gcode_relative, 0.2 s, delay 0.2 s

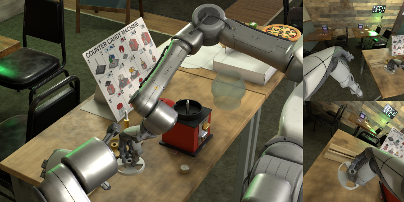R 586 69 104, 3 10 -99, 97 -26 0, 16, tips 16 33 134, 26 65 136, 6 67 135, -11 61 131. L 443 450 392, 8 -54 -84, -99 -14 0, 104, tips 9 10 133, 25 -112 135, 6 -113 135, -11 -113 131. Base. Camera -109 1046 1092, 45 -71 -54, -85 -53 0

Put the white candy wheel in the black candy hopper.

T1 G91 G1 X-2.5 Y-21.2 Z34.2 A0.0 B0.0 C-0.3 S1.4
